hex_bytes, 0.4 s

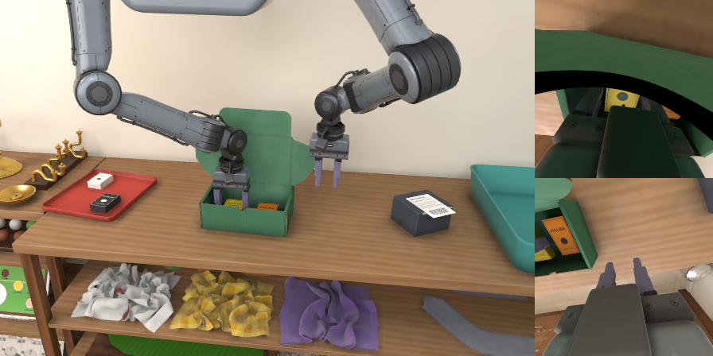R 160 522 1081, 0 100 0, 99 0 -16, 35. L -92 655 1172, 0 100 0, 98 0 -17, 69. Base. Camera 1544, 1 43 90, 100 -1 0

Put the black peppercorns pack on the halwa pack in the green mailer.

800800800800800800A1D7F4761460800800800446800800800
